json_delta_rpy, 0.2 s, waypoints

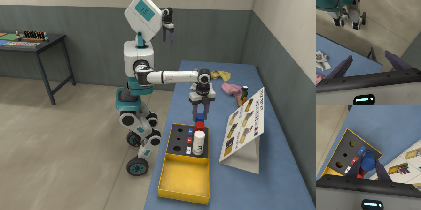R 340 -637 151, 0 0 -100, 98 17 0, 51. L 314 344 257, 0 0 -100, -31 95 0, 128. Base. Camera 13 -1537 888, 9 82 -57, 99 -12 -1

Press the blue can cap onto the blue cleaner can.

{"right": {"position": {"x": 0.4, "y": -1.1, "z": -10.0}, "rotation": {"roll": 0.4, "pitch": 0.3, "yaw": 0.1}, "grip": 0.36}, "left": {"position": {"x": 0.7, "y": -1.2, "z": 0.3}, "rotation": {"roll": 0.1, "pitch": 0.0, "yaw": 0.0}}, "base": {"forward": 0.1, "left": 0.0, "turn_left": 0.0}}
